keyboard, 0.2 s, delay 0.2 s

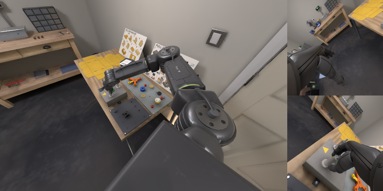R -238 484 468, 0 100 3, -68 -3 73, 27, tips 12 20 105, 20 59 105, 6 59 105, -8 34 52, -18 33 47. L -468 249 71, 0 100 0, 74 0 -67, 81, tips 13 10 103, 18 -89 104, 3 -90 105, -11 -90 102, -24 -88 86. Base. Head -48 49. Camera 591, 0 75 66, 100 0 0

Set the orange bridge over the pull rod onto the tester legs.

R> a1 r5
